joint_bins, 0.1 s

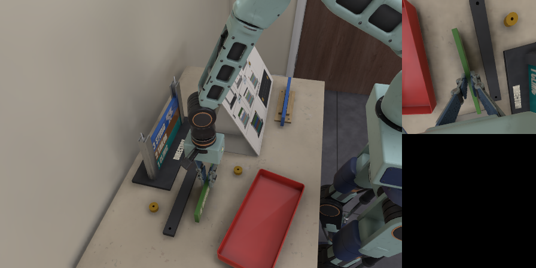R joints -14 52 3 103 -5 25 -70, 496 134 44, 0 0 -100, 100 0 0, 11. Torso joints 438. Base. Camera 309 646 812, 24 -65 -72, -96 -29 -7

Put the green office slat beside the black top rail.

128 128 128 128 128 128 128 59 128 128 128 128
